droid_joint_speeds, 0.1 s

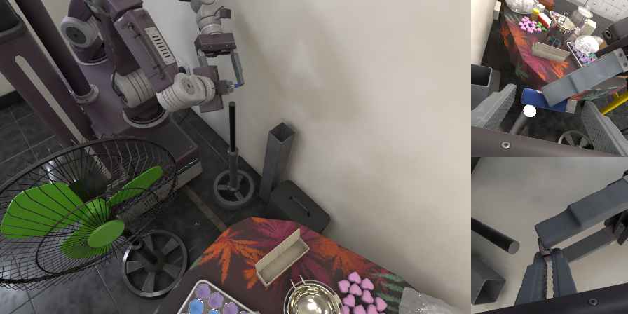R joints 88 0 133 52 77 107, 266 -353 290, 75 29 -59, 33 61 72, 10. L joints -47 36 83 70 55 -90, 272 -335 287, -32 -79 -53, -95 24 22, 89. Torso joints 221. Camera -121 -847 869, 35 42 -84, 76 -65 0

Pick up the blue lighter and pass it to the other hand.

[0.00, 0.00, 0.00, 0.00, 0.00, 0.00, 1.00, -0.02, 0.01, -0.02, 0.00, -0.01, 0.02, 0.19, 0.000]
